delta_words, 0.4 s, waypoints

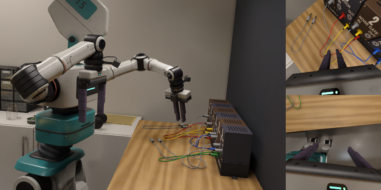R -167 308 1226, 0 100 0, -34 0 -94, 128. L 227 433 1757, 22 94 27, 78 0 -63, 22. Base. Camera 552, 1 18 98, 100 -6 0

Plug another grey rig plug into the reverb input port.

R right 0 L left 76 down 20 near 40 ccw 39 B500500500
